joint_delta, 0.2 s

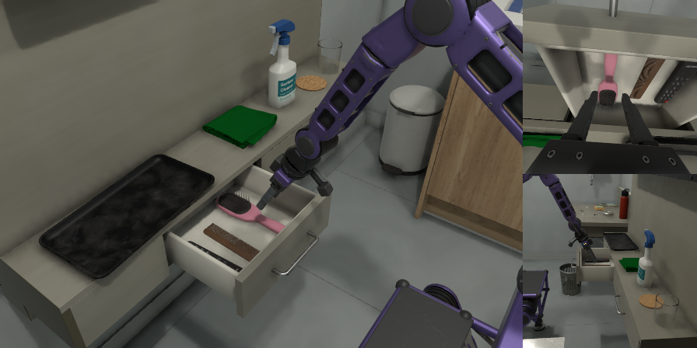R joints 8 50 4 104 0 -2 -6, 619 -45 95, 47 0 -88, 0 100 0, 45. Torso joints 26. Camera 128 635 828, 47 -63 -62, -80 -60 0

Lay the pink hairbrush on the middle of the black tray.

R504536501490497475498500
